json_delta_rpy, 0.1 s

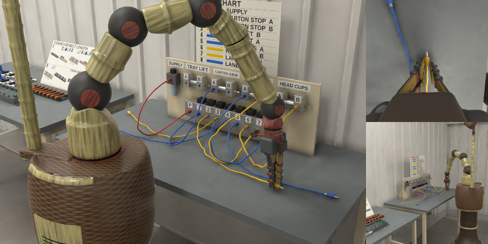R 381 -505 34, -3 -8 -100, -93 36 0, 13. Base. Camera -929 -726 805, 85 37 -38, 39 -92 -2

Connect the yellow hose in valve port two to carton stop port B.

{"arm": {"position": {"x": 1.2, "y": 7.8, "z": 21.8}, "rotation": {"roll": -0.2, "pitch": -0.1, "yaw": 2.5}, "grip": 0.00}}
